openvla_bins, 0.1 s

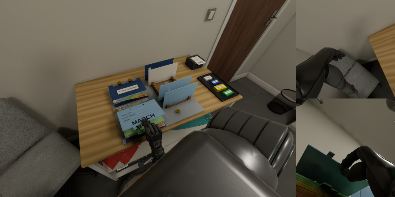R -17 121 617, -40 -81 44, 9 -51 -86, 0, tips 15 40 124, 24 53 125, 7 54 125, -10 43 56, -22 42 51. L -465 -39 320, 0 64 77, 62 61 -50, 96, tips 15 12 123, 21 -106 124, 4 -106 125, -13 -107 122, -28 -104 102. Base. Head -38 50. Camera 663, 0 -64 -77

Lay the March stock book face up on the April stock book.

128 130 131 131 126 130 0 128 128 128 128 128 128 128 128 128 128 128 128 128 128 128 128 128 128 128 128 128 255 128 128 128 128 128 128 128 128 128 128 128 128 128 128 128 128 128 128 128 128
